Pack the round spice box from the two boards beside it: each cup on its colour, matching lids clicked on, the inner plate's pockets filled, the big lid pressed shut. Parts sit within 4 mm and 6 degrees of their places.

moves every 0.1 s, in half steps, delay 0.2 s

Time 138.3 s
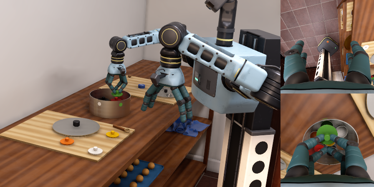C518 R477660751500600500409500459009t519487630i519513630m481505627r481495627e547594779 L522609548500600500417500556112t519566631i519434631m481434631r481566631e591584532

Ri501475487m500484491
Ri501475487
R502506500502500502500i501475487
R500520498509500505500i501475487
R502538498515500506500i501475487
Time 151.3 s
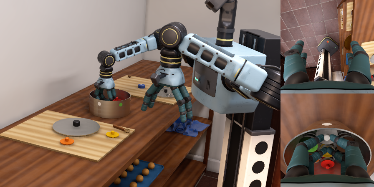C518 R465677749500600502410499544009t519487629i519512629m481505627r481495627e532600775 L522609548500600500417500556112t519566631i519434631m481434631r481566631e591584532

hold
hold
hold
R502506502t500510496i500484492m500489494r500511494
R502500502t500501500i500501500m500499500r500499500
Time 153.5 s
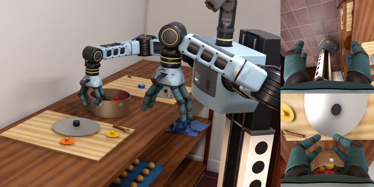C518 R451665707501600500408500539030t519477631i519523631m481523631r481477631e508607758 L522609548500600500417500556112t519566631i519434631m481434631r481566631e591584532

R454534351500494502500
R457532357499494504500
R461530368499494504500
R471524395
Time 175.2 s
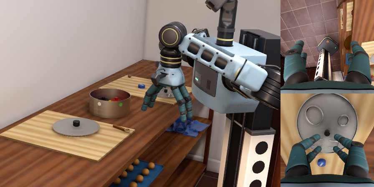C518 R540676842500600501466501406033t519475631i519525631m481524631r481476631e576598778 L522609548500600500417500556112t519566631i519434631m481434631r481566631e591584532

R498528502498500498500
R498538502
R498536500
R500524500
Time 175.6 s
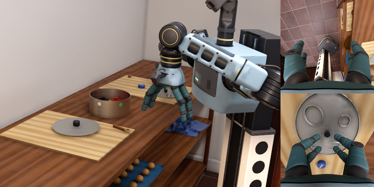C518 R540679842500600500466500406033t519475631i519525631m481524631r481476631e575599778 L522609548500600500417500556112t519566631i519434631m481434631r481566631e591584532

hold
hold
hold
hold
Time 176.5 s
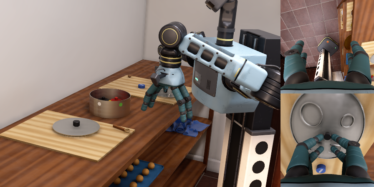C518 R539683842500600500466500406015t519485631i519516631m481515631r481484631e573602779 L522609548500600500417500556112t519566631i519434631m481434631r481566631e591584532

Rt500520491i500469484m500471485r500529485
Rt500521489i500469482m500475485r500524485
R502496498t500520490i500470483m500479487r500520488
R499486496500502500500t500519491i500471484m500481489r500519489
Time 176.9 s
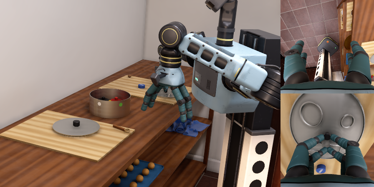C518 R539683842500600500466500406011t519486630i519514630m481505627r481495627e573602779 L522609548500600500417500556112t519566631i519434631m481434631r481566631e591584532

R497472492500508500500m500482489r500518489
R489462483500518500500t500518492i500472485r500518490
R482462474500530500500
R472468464500542500500t500517492i500473485m500483490r500517490
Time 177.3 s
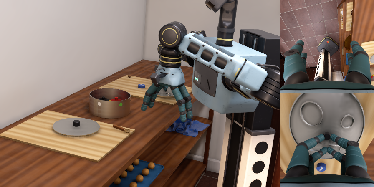C518 R539680842501600500464500407011t519487630i519514630m481505627r481495627e574601779 L522609548500600500417500556112t519566631i519434631m481434631r481566631e591584532

R468472458500550500500
R463474453500554500500t500517493i500474487r500517491
R463474453500556502500m500484491r500516491
R463474453500556502500
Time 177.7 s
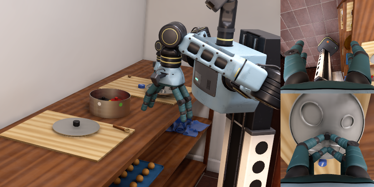C518 R534675836501600500442500418011t519487630i519514630m481505627r481495627e577596778 L522609548500600500417500556112t519566631i519434631m481434631r481566631e591584532

R463474453498556500500t500516493
R463474453498556500500
R463474453498556500500t500515493i500475487m500486492r500514492
R463474453500556500500t500514494i500476488r500514493
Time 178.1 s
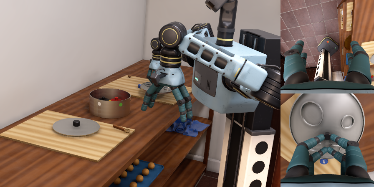C518 R527671828500600500419501442011t519487630i519514631m481505627r481495627e579591777 L522609548500600500417500556112t519566631i519434631m481434631r481566631e591584532

R463474453500556500500m500486493
R463474453498556500500r500513493
R463474451498556502500m500487493
R463474453498558502500
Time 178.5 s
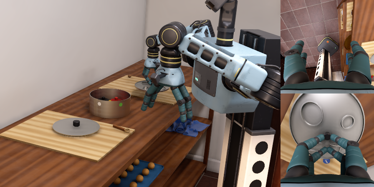C518 R521667820501600501404501472011t519487630i519514631m481505627r481495627e578587776 L522609548500600500417500556112t519566631i519434631m481434631r481566631e591584532

R463474453500558500500t500513494i500477489
R463474453500556500500
R463474453500556500500e490494501
R463474453498556500500e490494501
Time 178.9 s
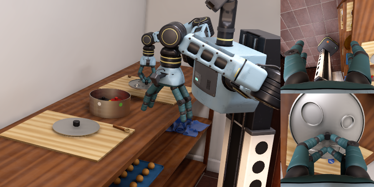C518 R514663812501600500400501505011t519487630i519514631m481505628r481495627e577584776 L522609548500600500417500556112t519566631i519434631m481434631r481566631e591584532

R463476453498556502500
R463480453498556502500
R463486453500558500500
R463492453500558500500
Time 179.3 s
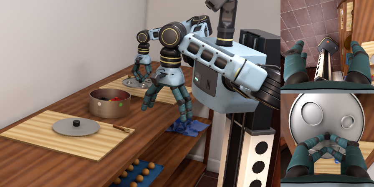C518 R507659804500600500407500538011t519487630i519514631m481505628r481495627e575582776 L522609548500600500417500556112t519566631i519434631m481434631r481566631e591584532

R463496453500558500500
R463498453500556502500
R463498453500556502500
R463498453498556502500
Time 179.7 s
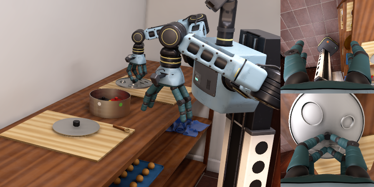C518 R501658796501600500426500567011t519487630i519514631m481505628r481495627e572581777 L522609548500600500417500556112t519566631i519434631m481434631r481566631e591584532

R463496453498558500500
R463498453498558500500
R463498453500558500500
R465498453500558502500
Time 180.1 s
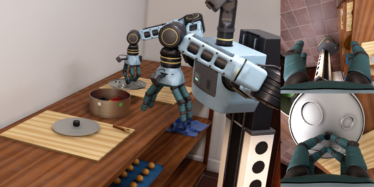C518 R494658788501600500452500588011t519487630i519514631m481505628r481495627e567581778 L522609548500600500417500556112t519566631i519434631m481434631r481566631e591584532

R464498451500556502500
R465496453500556502500e468516505
R463496453500556500500
R463498455500556500500
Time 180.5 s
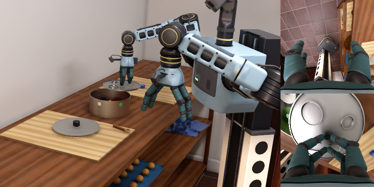C518 R487658780500600500484500599011t519487630i519514631m481505628r481495627e561581778 L522609548500600500417500556112t519566631i519434631m481434631r481566631e591584532

R465498457500552502500
R472498464500544502500
R480496471498534502500
R487498480498524500500
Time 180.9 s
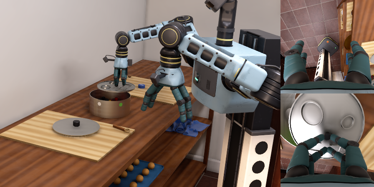C518 R481658773501600500516500599011t519487630i519514631m481505628r481495627e555584779 L522609548500600500417500556112t519566631i519434631m481434631r481566631e591584532

hold
hold
hold
hold
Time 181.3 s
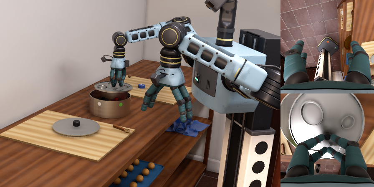C518 R478658770501600499529500596011t519487630i519514631m481505628r481495627e552585779 L522609548500600500417500556112t519566631i519434631m481434631r481566631e591584532

R497496478502498502500
R491498455502496502500
R487500439502494502500
R485506440
R489526455
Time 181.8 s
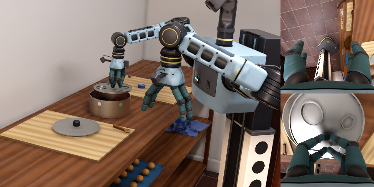C518 R477658765500600500528500596011t519487630i519514631m481505628r481495627e551586779 L522609548500600500417500556112t519566631i519434631m481434631r481566631e591584532

R495548477t499513495i501477488
R501558492
R502558498
R502544500
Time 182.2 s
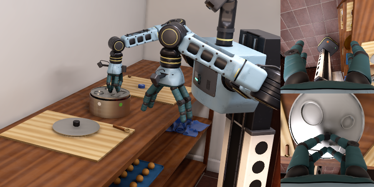C518 R475663758500600501526499596011t519487630i519514631m481505628r481495627e547588779 L522609548500600500417500556112t519566631i519434631m481434631r481566631e591584532

R502530500
R504516499500498502500i501478489m500488493r500512493
Ri501478490r500512494
hold
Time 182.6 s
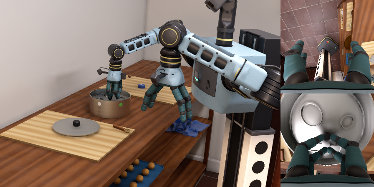C518 R475671758500600500527500596011t518486630i519514630m481505628r481495627e544590778 L522609548500600500417500556112t519566631i519434631m481434631r481566631e591584532

hold
Rm500488494
hold
Rt500507497i500488495m500494497r500506497
Rt500499500i500499500m500500499r500499500
R502498500t500498500i500502500m500502500r500498500
Rt500496500i500504500m500504500r500496500
Rt500490500i500511500m500513501r500487501
Rt500488500i500512500m500516502r500484502
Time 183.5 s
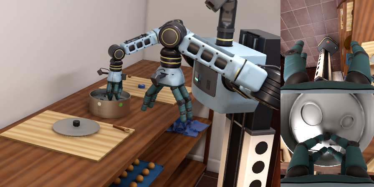C518 R475671758499600501526500597015t518485630i519516631m481507628r481493628e544590778 L522609548500600500417500556112t519566631i519434631m481434631r481566631e591584532

Rt500493500i500508500m500514502r500486502
Ri500503500m500509502r500491502
hold
Rt500500501m500503501r500497501
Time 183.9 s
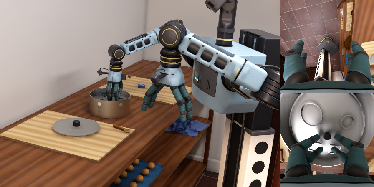C518 R475671758499600501526500597036t518474631i519526631m481521629r481479630e544590778 L522609548500600500417500556112t519566631i519434631m481434631r481566631e591584532

hold
hold
R502488500
R502470500
R503454506500496500500
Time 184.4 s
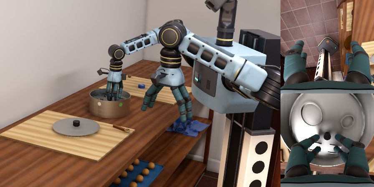C518 R475671758499600501526500597037t518473631i519527631m481526631r481474631e544590778 L522609548500600500417500556112t519566631i519434631m481434631r481566631e591584532

R502446516500490500500
R504450538500478498500
R505466562500462498500
R506480582500450500500
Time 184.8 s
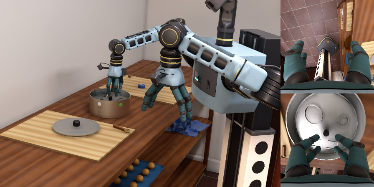C518 R475664760499600500522500597037t518474631i519527631m481526631r481474631e546588779 L522609548500600500417500556112t519566631i519434631m481434631r481566631e591584532

R507492592500444500500
R506498586500448500500e514502502
R506500572502456500500
R505500548502470500500
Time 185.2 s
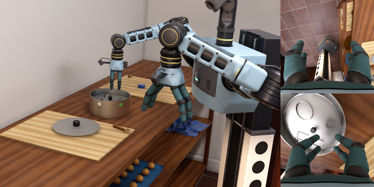C518 R476661773500600500494500600037t518474631i519527631m481526631r481474631e550586779 L522609548500600500417500556112t519566631i519434631m481434631r481566631e591584532

R503500524502484500500
R503498508
hold
hold
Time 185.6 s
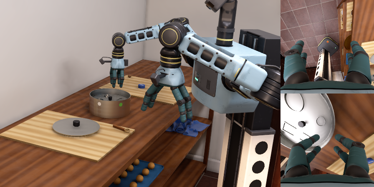C518 R476661781500600500477500597037t518474631i519527631m481526631r481474631e551587779 L522609548500600500417500556112t519566631i519434631m481434631r481566631e591584532

hold
hold
R502500500 B497497501
B492491502
B487484504
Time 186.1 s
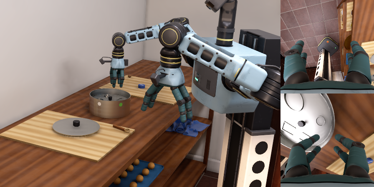C518 R476661781500600501477499597037t518474631i519527631m481526631r481474631e551587779 L522609548500600500417500556112t519566631i519434631m481434631r481566631e591584532

B481478506
B476472508
B471466509
B467461510
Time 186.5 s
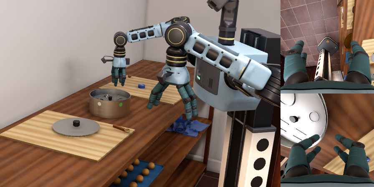C518 R479661788500600501476499597037t518474631i519527631m481526631r481474631e553587786 L528610555500600500416500555112t519566631i519434631m481434631r481566631e596584539

B463457511
B460453513
B458450514
B456448514
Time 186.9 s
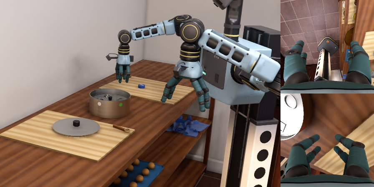C518 R483661806500600501473499596037t518474631i519527631m481526631r481474631e557587804 L540610575500600500415500552112t519566631i519434631m481434631r481566631e607584559

B455447514
B454446514
B454446514
B455447514
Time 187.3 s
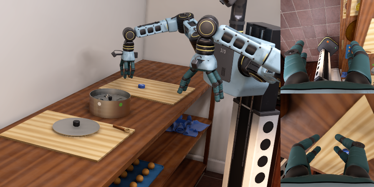C518 R489661828500600501469499595037t518474631i519527631m481526631r481474631e562587830 L555609600500600500412500548112t519566631i519434631m481434631r481566631e623584586

B457449514
B459451513
B461455512
B465459511
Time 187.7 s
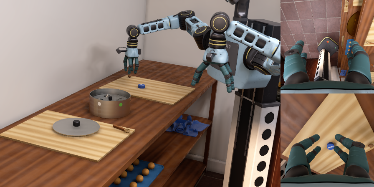C518 R493661852500600500465500594037t518474631i519527631m481526631r481474631e567587856 L569609626500600500411500545112t519566631i519434631m481434631r481566631e637584615

B469464509
B473469508
B478475507
B484481505
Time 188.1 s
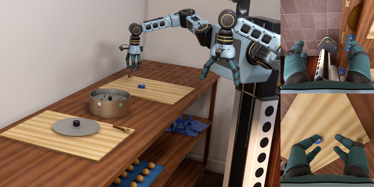C518 R496661869500600500462500592037t518474631i519527631m481526631r481474631e569587877 L579609646500600500409500542112t519566631i519434631m481434631r481566631e648584639

B489487503
B495494502
hold
hold
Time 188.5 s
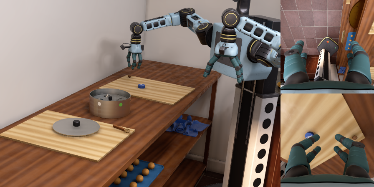C518 R497661877500600500460500592037t518474631i519527631m481526631r481474631e571587887 L583609655500600500409500541112t519566631i519434631m481434631r481566631e653584650

hold
hold
hold
hold
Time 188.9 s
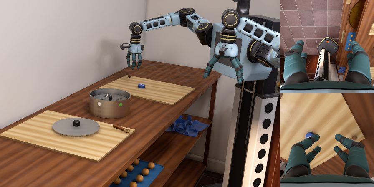C518 R497661876500600501460499592037t518474631i519527631m481526631r481474631e570587887 L583610654500600500409500541112t519566631i519434631m481434631r481566631e653584651

hold
hold
R501506518500488500500
R498516541500476500500
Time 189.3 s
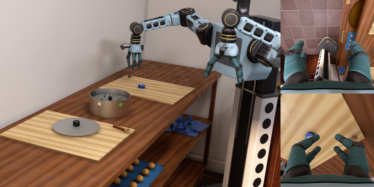C518 R497661876500600501460499592037t518474631i519527631m481526631r481474631e570587887 L583609655500600500409500541112t519566631i519434631m481434631r481566631e653584651

R496528569500458500500
R493538592500444500500
R492546610500430500500
R490550623500424500500
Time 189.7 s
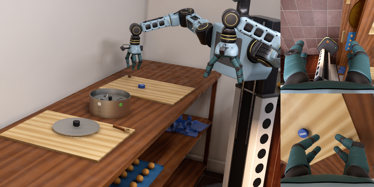C518 R496664884500600500446500584037t518474631i519527631m481526631r481474631e570587887 L583609654500600500409500541112t519566631i519434631m481434631r481566631e653584651

R489548621500426502500
R490544611500432502500
R493534588502446502500
R495524563502460502500
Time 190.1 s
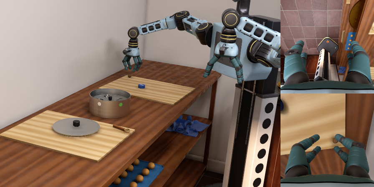C518 R494673904501600499416501554037t518474631i519527631m481526631r481474631e565592886 L583609655500600500409500541112t519566631i519434631m481434631r481566631e653584651

R499512536504476501500
hold
R503500504502496502500
hold
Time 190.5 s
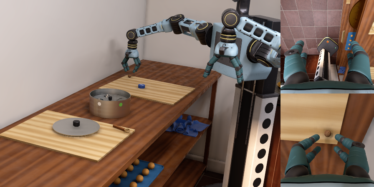C518 R493677914500600499406501534037t518474631i519527631m481526631r481474631e559597884 L583609655500600500409500541112t519566631i519434631m481434631r481566631e653584651

hold
hold
R500514502
R501530504
R500540502
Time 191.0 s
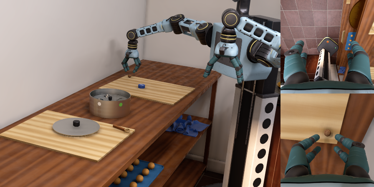C518 R493677914500600500406500533037t518474631i519527631m481526631r481474631e559597884 L583609655500600500409500541112t519566631i519434631m481434631r481566631e653584651

R502540500
R502526500
hold
hold
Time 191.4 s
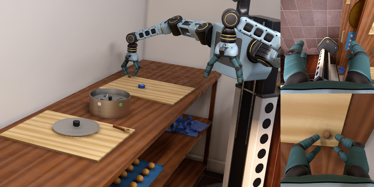C518 R493683915500600500406500533037t518474631i519527631m481526631r481474631e556600882 L583609655500600500409500541112t519566631i519434631m481434631r481566631e653584651

hold
Rt500507500i500494500m500494500r500506500
Rt500503499i500497499m500497499r500503499
Rt500510497i500485496m500485496r500515496
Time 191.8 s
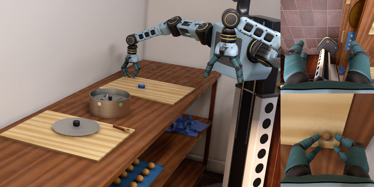C518 R493685915500600500406500533037t518474631i519527631m481526631r481474631e555600882 L583609655500600500409500541112t519566631i519434631m481434631r481566631e653584651

Rt500506500i500496500m500496500r500504500
Rt500503501i500498501m500498501r500502501
Rt500497501i500504502m500499502r500501502
Rt500502499i500498500m500498500r500502500
